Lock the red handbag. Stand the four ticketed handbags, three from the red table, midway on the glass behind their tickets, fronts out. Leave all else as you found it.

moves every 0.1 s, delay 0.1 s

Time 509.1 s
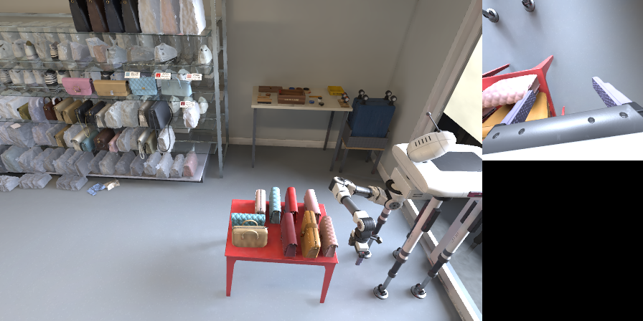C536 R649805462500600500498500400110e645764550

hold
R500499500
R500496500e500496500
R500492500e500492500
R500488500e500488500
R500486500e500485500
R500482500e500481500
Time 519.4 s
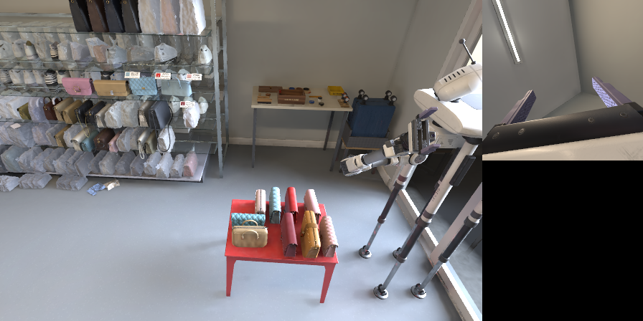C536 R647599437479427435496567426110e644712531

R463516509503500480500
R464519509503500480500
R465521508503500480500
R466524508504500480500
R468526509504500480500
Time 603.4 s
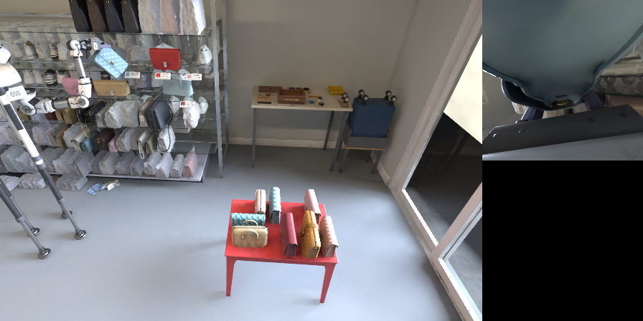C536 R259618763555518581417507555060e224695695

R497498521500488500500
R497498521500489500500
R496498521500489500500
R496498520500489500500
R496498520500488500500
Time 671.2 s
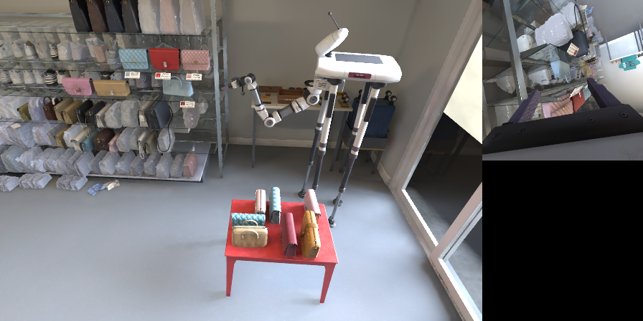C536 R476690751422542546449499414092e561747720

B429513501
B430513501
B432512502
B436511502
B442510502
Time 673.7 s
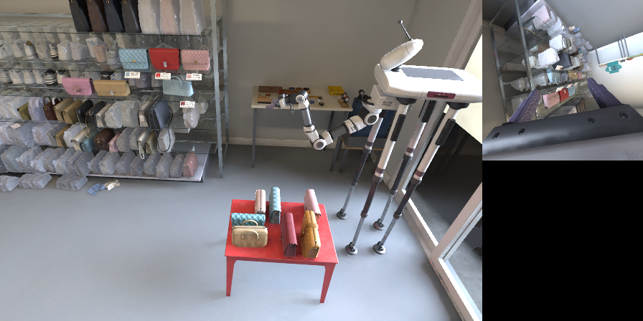C536 R549690669420542543452499412092e635747641

B480526502
B485520502
B490513501
B495506500
B499503500
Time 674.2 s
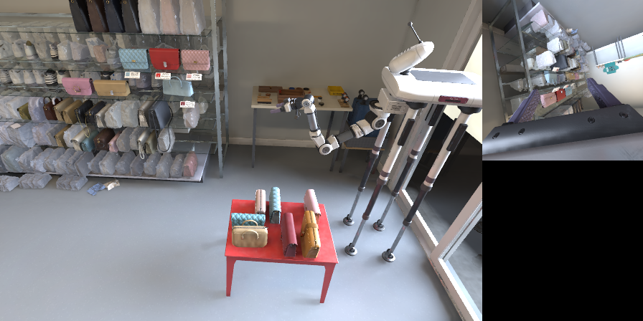C536 R554690657420542543452499412092e640747629

B500503500
B500506501
B499509501
B499512502
B499515502
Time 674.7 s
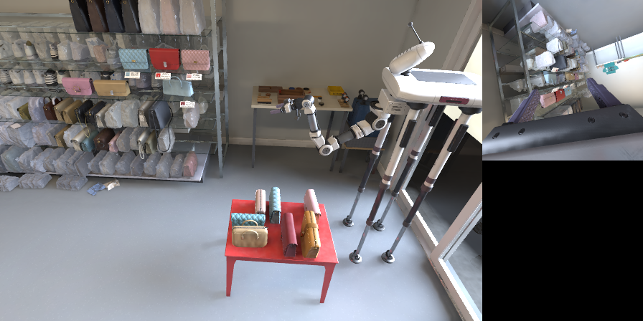C536 R553690654420542542453499412092e639747626

B499517502
B499520502
B498522502
B498525503
B498528503
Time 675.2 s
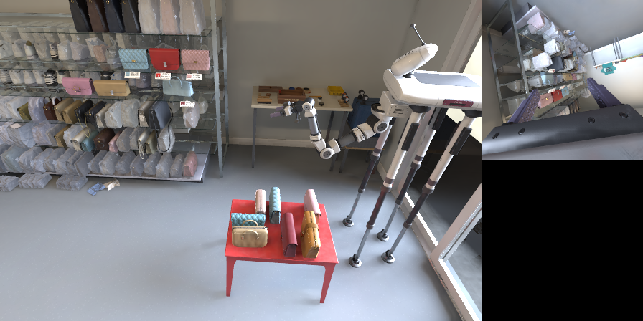C536 R552690642420542542453499412092e638747615

B498530504
B498532504
B498534504
B498536504
B497538504
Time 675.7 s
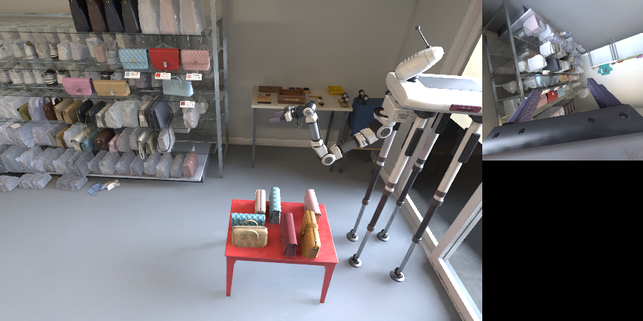C536 R549690622419542541455499411092e636747596

B497540505
B497542505
B497543505
B497544505
B497545505
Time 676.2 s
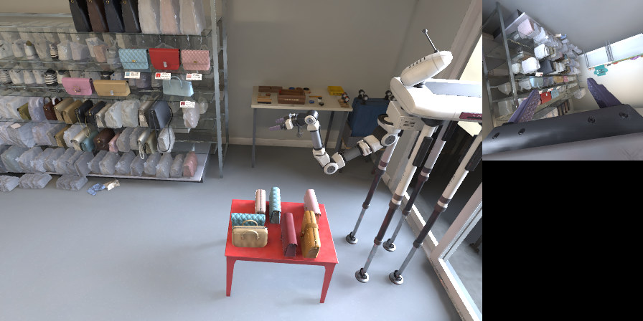C536 R546690598418542539456499410092e633747573

B497547506
B497548506
B497548506
B497549506
B497549506
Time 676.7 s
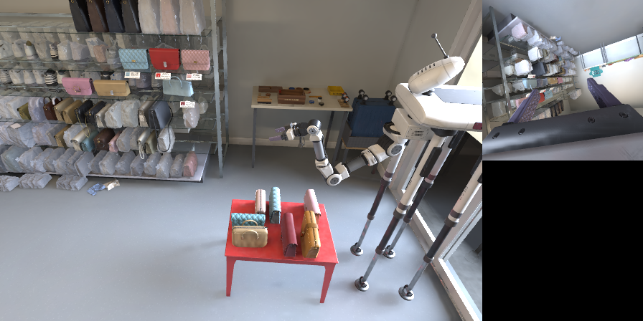C536 R544690569418542538458499409092e631747546

B497550506
B497549505
B496550505
B496549506
B496549506
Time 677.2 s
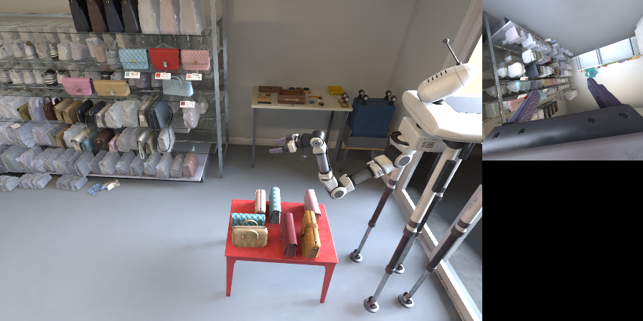C536 R542690540417542536460499408092e629747519

B497548506
B497548505
B497547506
B497546506
B497544506
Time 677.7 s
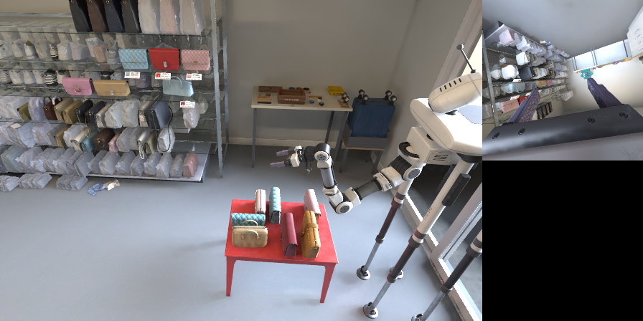C536 R540690511416542534462499408092e628747492

B497543505
B497542504
B498540504
B498538504
B498536505
